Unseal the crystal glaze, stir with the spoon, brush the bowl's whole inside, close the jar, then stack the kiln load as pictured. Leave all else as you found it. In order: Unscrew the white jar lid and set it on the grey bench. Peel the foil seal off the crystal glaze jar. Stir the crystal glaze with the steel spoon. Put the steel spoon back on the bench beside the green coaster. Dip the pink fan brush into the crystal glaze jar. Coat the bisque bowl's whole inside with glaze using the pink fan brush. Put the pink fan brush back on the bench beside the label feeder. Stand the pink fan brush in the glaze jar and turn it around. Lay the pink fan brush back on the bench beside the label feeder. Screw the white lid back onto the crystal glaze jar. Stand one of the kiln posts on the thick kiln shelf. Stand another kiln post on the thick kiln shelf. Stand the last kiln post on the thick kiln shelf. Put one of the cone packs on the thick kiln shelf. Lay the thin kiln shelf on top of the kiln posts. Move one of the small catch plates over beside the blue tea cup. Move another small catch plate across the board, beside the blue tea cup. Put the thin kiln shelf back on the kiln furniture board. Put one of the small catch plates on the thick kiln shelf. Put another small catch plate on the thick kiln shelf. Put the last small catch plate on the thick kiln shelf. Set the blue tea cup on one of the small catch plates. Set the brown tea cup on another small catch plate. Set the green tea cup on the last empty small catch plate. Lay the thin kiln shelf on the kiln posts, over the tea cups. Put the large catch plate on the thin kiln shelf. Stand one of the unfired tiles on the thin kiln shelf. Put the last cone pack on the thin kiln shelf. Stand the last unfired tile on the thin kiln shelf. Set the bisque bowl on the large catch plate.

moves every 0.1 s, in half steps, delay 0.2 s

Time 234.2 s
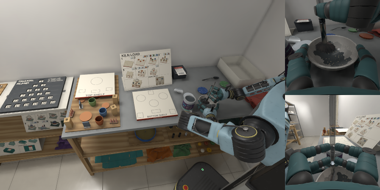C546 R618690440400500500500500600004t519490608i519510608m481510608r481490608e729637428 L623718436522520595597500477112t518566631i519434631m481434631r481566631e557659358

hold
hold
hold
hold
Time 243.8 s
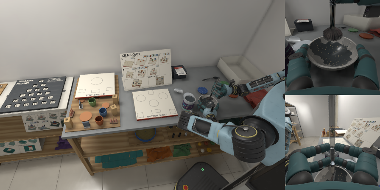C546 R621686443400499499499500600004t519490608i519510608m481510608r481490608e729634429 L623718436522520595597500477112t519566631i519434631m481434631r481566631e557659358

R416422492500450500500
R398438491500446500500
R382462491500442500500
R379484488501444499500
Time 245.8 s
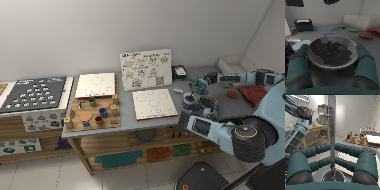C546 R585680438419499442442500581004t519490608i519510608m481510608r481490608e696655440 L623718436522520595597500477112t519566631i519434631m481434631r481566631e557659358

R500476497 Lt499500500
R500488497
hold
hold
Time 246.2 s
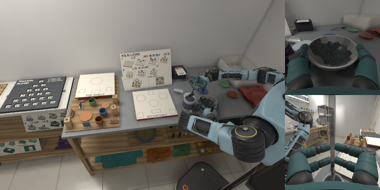C546 R585674438419499442442500581004t519490608i519510608m481510608r481490608e697653441 L623718436522520595597500477112t519566631i519434631m481434631r481566631e557659358

hold
R505498497500498500500
R540490498500492500500
R578484500500486500500
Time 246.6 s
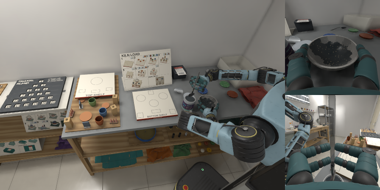C546 R585674438419499442442500581004t519490608i519510608m481510608r481490608e697653441 L623718436522520595597500477112t519566631i519434631m481434631r481566631e557659358

R605490503500482500500 Li500500499
R615504504500478500500 Li500500499
R613520502500476500500 Li500501500
R608536503500474500500 Li500500501
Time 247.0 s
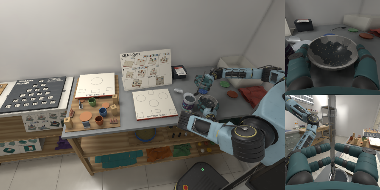C546 R602673439425499434434500575004t519490608i519510608m481510608r481490608e707648440 L623718436522521595597500477112t519566631i519434630m481434631r481566631e557659358

R594560501500476500500 Li500501501
R575574500500478500500
R545558498500484500500
R521528497
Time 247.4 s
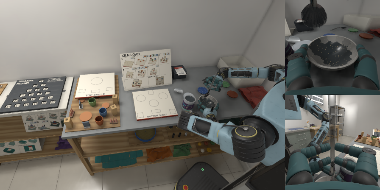C546 R618680439433499426426500567004t519490608i519510608m481510608r481490608e709648438 L623718436522521595597500477112t519566631i519433631m481434631r481566631e557659358

hold
Li500501501
Lt499500500
hold
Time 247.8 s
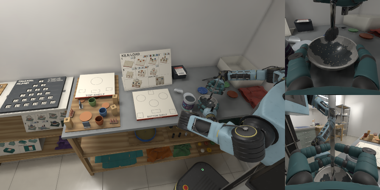C546 R622686439437499422422500563004t519490608i519510608m481510608r481490608e708649438 L623718436522521595597500477112t519566631i519434631m481434631r481566631e557659358

R495504503
R480520517
R463536529
R457544536
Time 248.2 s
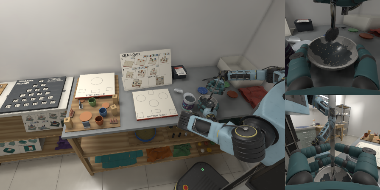C546 R622686440438499422422500562004t519490608i519510608m481510608r481490608e706651439 L623718436522520595597500477112t519566631i519434631m481434631r481566631e557659358

R456540531
R464528510
R471518487 Li500501500
R484510464
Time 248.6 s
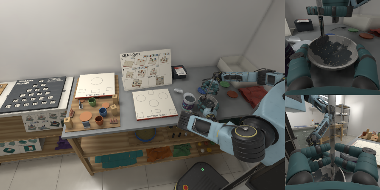C546 R614694446438499422422500562004t519490608i519510608m481510608r481490608e693657440 L623718436522521595597500477112t519566631i519434631m481434631r481566631e557659358

R496506451
R506502446 Lt499500501i500501500
R513500444
R523500448
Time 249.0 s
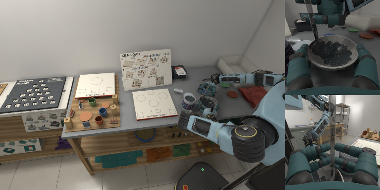C546 R612696440437499422422500563004t519490608i519511609m481510607r481490608e697657439 L623718436522520595597500477112t519566631i519434631m481434631r481566631e557659358

R531498453 Lt499500500
R539498460
R545496465
R549492472
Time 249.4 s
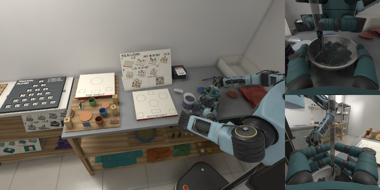C546 R617696431437500422422499563004t519489609i519510608m481510607r481490608e705655437 L623718436522520595597500477112t519566632i519434631m481434631r481566631e557659358

R544496481 Lt499500499
R525508496
R499516510
R473516516
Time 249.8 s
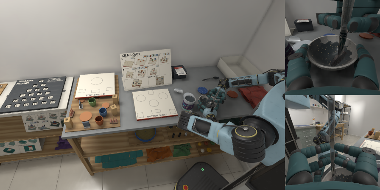C546 R625696427437500422422499563004t519489609i519510608m481510607r481490608e712651435 L623718436522520595597500477112t519566631i519434631m481434631r481566631e557659358

R459510519 Lt499500500
R456506522t500506494m500492496r500508495
R459502528
R465500536
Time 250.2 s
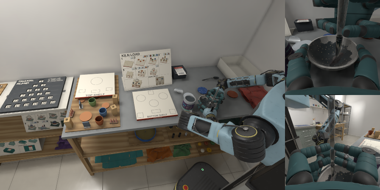C546 R620698430438499422422500562004t519489609i519510608m481510607r481490608e705656436 L623718436522521595597500477112t519566631i519434631m481434631r481566631e557659358

R471498541
R482496541
R498488533
R519474515
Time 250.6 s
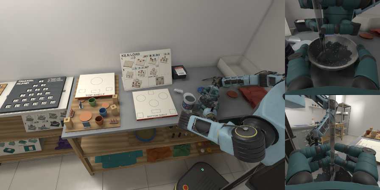C546 R615698437438499422422500562004t519490607i519510608m481510608r481490608e697658438 L623718436522521595597500477112t519566631i519434631m481434631r481566631e557659358

R535460499
R543442491
R539436489
R524452492 Lt499499501
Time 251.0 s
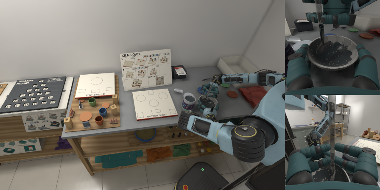C546 R619692440437500422422500563004t519490607i519510608m481510608r481490608e703653439 L623718436522520595597500477112t519566631i519434631m481434631r481566631e557659358

hold
Li500502501
Rt500506497r500509494
hold
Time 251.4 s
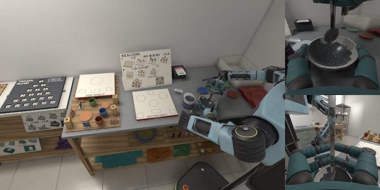C546 R622686439437500422422500563004t519490607i519510608m481510608r481490608e708650438 L623718436522520595597500477112t519566631i519434631m481434631r481566631e557659358

hold
hold
hold
Lt498500500
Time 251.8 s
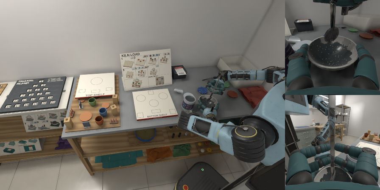C546 R622686439437499422422500563004t519490608i519510608m481510608r481490608e708650438 L623718436522520595597500477112t519566631i519434631m481434631r481566631e557659358

hold
hold
hold
hold
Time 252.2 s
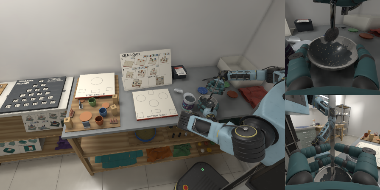C546 R622686439437499422422500563004t519490608i519510608m481510608r481490608e708650438 L623718436522520595597500477112t518566631i519434631m481434631r481566631e557659358

Li500501500
Lt499500499
hold
hold
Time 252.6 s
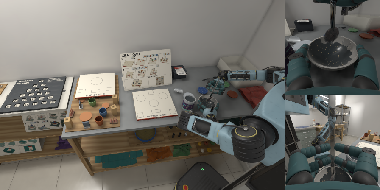C546 R622686439437499422422500563004t519490608i519510608m481510608r481490608e708650438 L623718436522520595597500477112t518566631i519434631m481434631r481566631e557659358

Li500501501
hold
Lt499500501
hold
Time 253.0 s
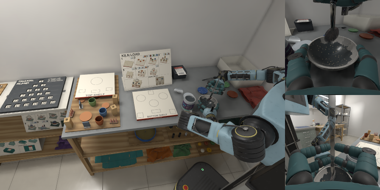C546 R622686439437499422422500563004t519490608i519510608m481510608r481490608e708650438 L623718436522520595597500477112t518566630i519434631m481434631r481566631e557659358

hold
hold
Lt500499500
hold
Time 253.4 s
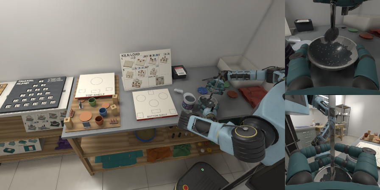C546 R622686439437499422422500563004t519490608i519510608m481510608r481490608e708650438 L623718436522520595597500477112t518566631i519434631m481434631r481566631e557659358

hold
Lt499500500
hold
hold
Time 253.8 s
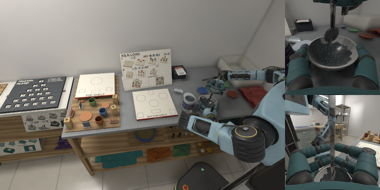C546 R622686439437499422422500563004t519490608i519510608m481510608r481490608e708650438 L623718436522521595597500477112t519566631i519434631m481434631r481566631e557659358

hold
hold
hold
Li500501500
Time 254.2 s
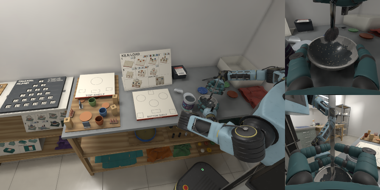C546 R622686439437499422422500563004t519490608i519510608m481510608r481490608e708650438 L623718436522521595597500477112t519566631i519434631m481434631r481566631e557659358

Lt498500500
hold
hold
hold
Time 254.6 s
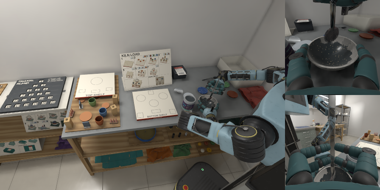C546 R622686439437499422422500563004t519490608i519510608m481510608r481490608e708650438 L623718436522520595597500477112t519566631i519434631m481434631r481566631e557659358

hold
hold
hold
Li500502500
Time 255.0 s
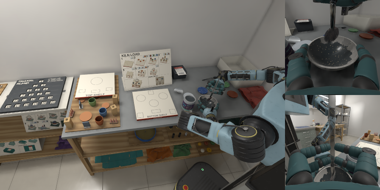C546 R622686439437499422422500563004t519490608i519510608m481510608r481490608e708650438 L623718436522520595597500477112t518566631i519434631m481434631r481566631e557659358

Lt499499500
hold
hold
Li500501501
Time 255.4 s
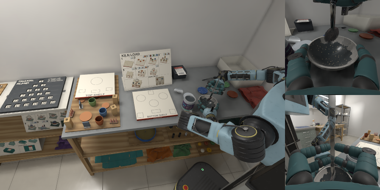C546 R622686439437499422422500563004t519490608i519510608m481510608r481490608e708650438 L623718436522520595597500477112t518566631i519434631m481434631r481566631e557659358

hold
hold
Lt499500500
hold
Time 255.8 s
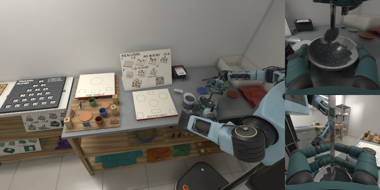C546 R622686439437499422422500563004t519490608i519510608m481510608r481490608e708650438 L623718436522521595597500477112t518566631i519434631m481434631r481566631e557659358

hold
R515516481
R528532463
R538540451
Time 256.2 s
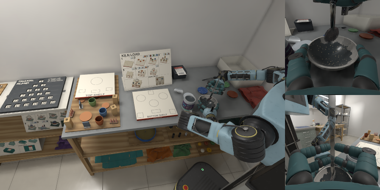C546 R622686439437499422422500563004t519490608i519510608m481510608r481490608e708650438 L623718436522521595597500477112t518566631i519434631m481434631r481566631e557659358

R537538453 Lt499500501i500501501
R534530468
R528522487
R521514513
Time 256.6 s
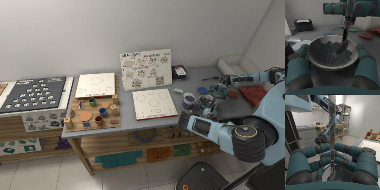C546 R629693431437499422422500563004t519490608i519510608m481510608r481490608e713649435 L623718436522520595597500477112t518566631i519434631m481434631r481566631e557659358

R514508532
R507504544
R501502547
R493500547 Lt499499499
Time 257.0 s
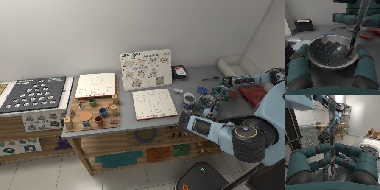C546 R633696435438499422422500563004t519490608i519510608m481510608r481490608e712651436 L623718436522520595597500477112t519566632i519434631m481434631r481566631e557659358

R486500546t500505497m500491494r500509493
R478500542
R471498538 Li500502500
R465496533
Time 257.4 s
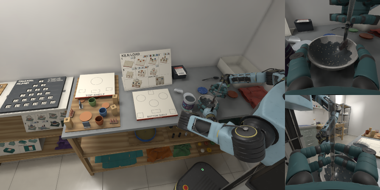C546 R631696443438499422422500562004t519490608i519510608m481510608r481490608e705654438 L623718436522521595597500477112t519566631i519434631m481434631r481566631e557659358

R461496529
R456494522 Li500501500
R456494517
R467496510 Lt499500501
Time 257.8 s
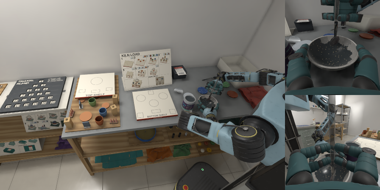C546 R624695450438499422422500562004t519490608i519510608m481510608r481490608e696656440 L623718436522521595597500477112t519566630i519434631m481434631r481566631e557659358

hold
R508500494
R530502487
R543504479
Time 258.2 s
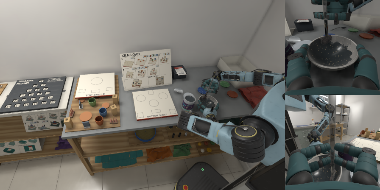C546 R620695452438499422422500562004t519490608i519510608m481510608r481489608e692657440 L623718436522521595597500477112t519566631i519434631m481434631r481566631e557659358

R544504472
R538502467500500500500 Lt499499500
R533500463
R530500457 Li500501501
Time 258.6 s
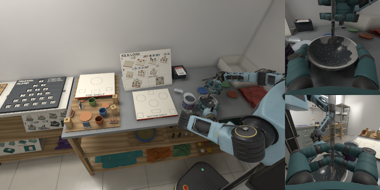C546 R627696448437499422422500563004t519490608i519510608m481510608r481489608e701655439 L623718436522520595597500477112t519566631i519434631m481434631r481566631e557659358

R523498453
R516498450
R509496449
R500496449
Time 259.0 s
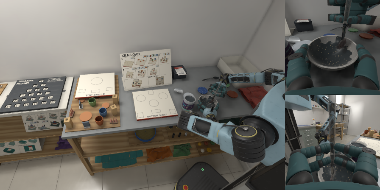C546 R632696440437499422422500563004t519490608i519510608m481510608r481489608e709652436 L623718436522520595597500477112t519566631i519434631m481434631r481566631e557659358

R493494451 Lt499500500
R485490463
R480486480
R473478506
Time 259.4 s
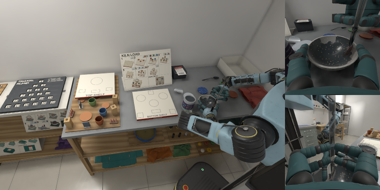C546 R632695432437499422422500563004t519490608i519510608m481510608r481490608e713650435 L623718436522520595597500477112t519566631i519434631m481434631r481566631e557659358

R468470527
R463460542
R461454546
R472464531
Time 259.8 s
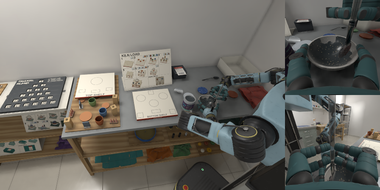C546 R627691434437499422422500563004t519490608i519510608m481510608r481489608e711650437 L623718436522520595597500477112t519566631i519434631m481434631r481566631e557659358

R485480514
hold
hold
hold
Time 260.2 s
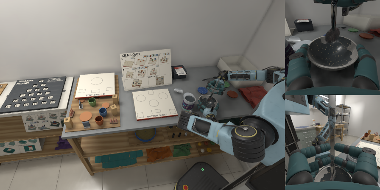C546 R622686439437499422422500563004t519490608i519510608m481510608r481489608e708650438 L623718436522520595597500477112t519566631i519434631m481434631r481566631e557659358

hold
hold
hold
hold
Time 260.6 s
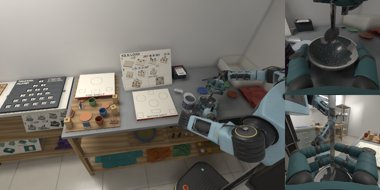C546 R622686439437499422422500563004t519490608i519510608m481510608r481489608e708650438 L623718436522520595597500477112t519566631i519434631m481434631r481566631e557659358

Li500502500
hold
hold
R473464497500508500500
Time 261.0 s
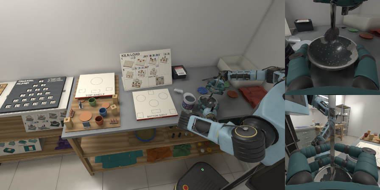C546 R622686439437499422422500563004t519490608i519510608m481510608r481489608e708650438 L623718436522520595597500477112t519566631i519434631m481434631r481566631e557659358

R445432496500516500500
R413424495500522500500
R393440493500524500500 Li500501501
R379462494500526500500t500505497i500491494m500492493r500510492
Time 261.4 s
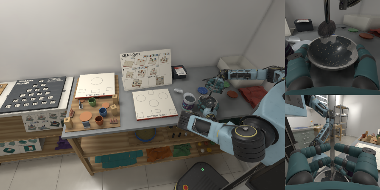C546 R616679439433499426426500567004t519490608i519510608m481510608r481489608e709648439 L623718436522520595597500477112t519566631i519434631m481434631r481566631e557659358

R376484494500526500500
R388514493500524500500
R410544495500518500500
R445568496500512500500
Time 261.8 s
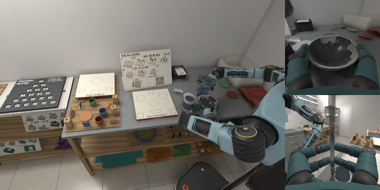C546 R592673438422499437437500578004t519490608i519510608m481510608r481490608e701652440 L623718436522520595597500477112t519566631i519434631m481434631r481566631e557659358

R474578496
R493566496
R500546497
R500532497
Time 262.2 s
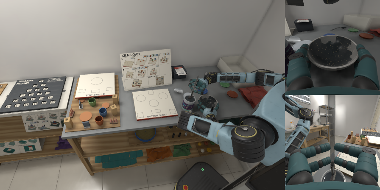C546 R585686438419498441441500581004t519490608i519510608m481510608r481490608e693659439 L623718436522521595597500477112t519566631i519434631m481434631r481566631e557659358

R500524497
R500496497
R500464497 Li500501500
R500444497
